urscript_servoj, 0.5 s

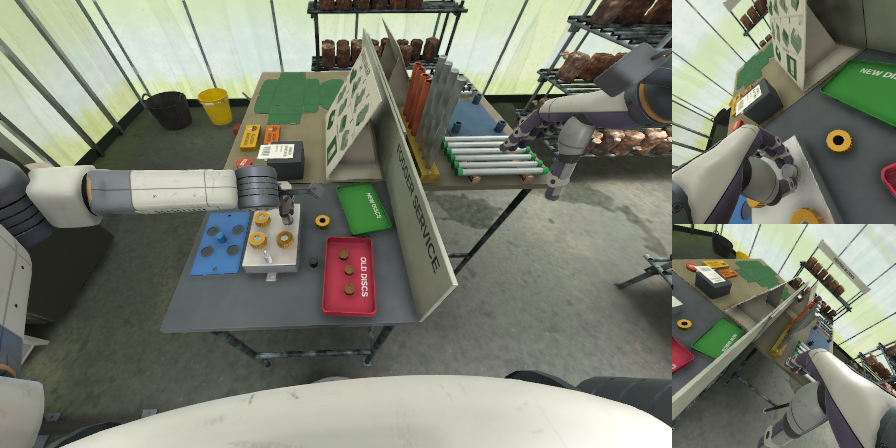R joints 98 89 -63 132 -92 89 -137, 398 -344 312, 0 0 -100, 100 0 0, 96, tips 15 -12 123, 21 106 124, 4 106 125, -13 107 122, -28 104 102. L joints 88 34 -104 112 45 -72 87, 545 79 68, 0 0 -100, -100 4 0, 16, tips 15 -30 125, 24 -60 125, 7 -62 126, -10 -43 56, -22 -41 51. Torso joints 631. Base. Head -6 52. Camera 125 -8 556, 61 -6 -79, -10 -99 0
servoj([1.7053, 1.5523, -1.0952, 2.3108, -1.6015, 1.5504, -2.3852]) # right
rq_move(0) # right
set_thumb([0.015, -0.012, 0.123]) # right
set_index([0.021, 0.106, 0.124]) # right
set_middle([0.004, 0.106, 0.125]) # right
set_ring([-0.013, 0.107, 0.122]) # right
set_little([-0.028, 0.104, 0.102]) # right
servoj([1.5400, 0.5934, -1.8104, 1.9537, 0.7854, -1.2519, 1.5220]) # left
rq_move(212) # left
set_thumb([0.015, -0.030, 0.125]) # left
set_index([0.024, -0.060, 0.125]) # left
set_middle([0.007, -0.062, 0.126]) # left
set_ring([-0.010, -0.043, 0.056]) # left
set_little([-0.022, -0.041, 0.051]) # left
set_torso([0.631])
set_base([0.000, 0.000, 0.0000])
set_head([-0.1022, 0.9092])

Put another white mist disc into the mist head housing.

servoj([1.7028, 1.5546, -1.0976, 2.3103, -1.6033, 1.5463, -2.3871]) # right
servoj([1.5516, 0.6691, -1.8421, 1.9392, 0.8378, -0.9805, 1.1877]) # left
rq_move(253) # left
set_thumb([0.015, -0.043, 0.122]) # left
set_index([0.023, -0.055, 0.124]) # left
set_middle([0.006, -0.055, 0.123]) # left
set_little([-0.021, -0.041, 0.051]) # left
set_base([0.000, 0.000, -0.0004])
